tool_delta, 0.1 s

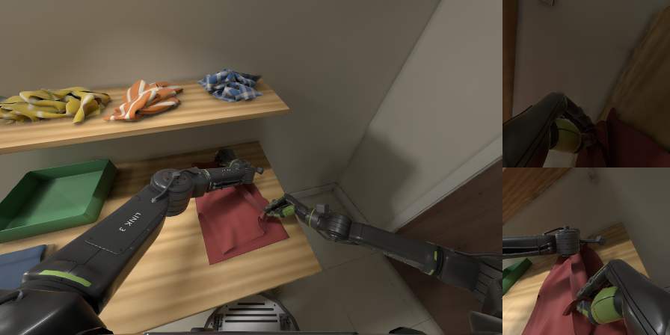R 60 536 305, -92 39 -8, -9 -1 100, 0, tips 14 35 125, 22 48 125, 4 51 127, -13 48 122, -27 49 109. L -144 560 585, -62 70 35, 13 53 -84, 3, tips 14 -35 126, 21 -53 126, 4 -53 126, -12 -47 122, -28 -49 109. Base. Head 0 46. Camera 604, 0 72 70, 100 0 0

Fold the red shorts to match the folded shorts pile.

R500499500500500500500t506538481i497479489m500487492r500499499l500501500 L500495504501500500497t501488497i500505498m500502499r500499500l500499500 B500500500
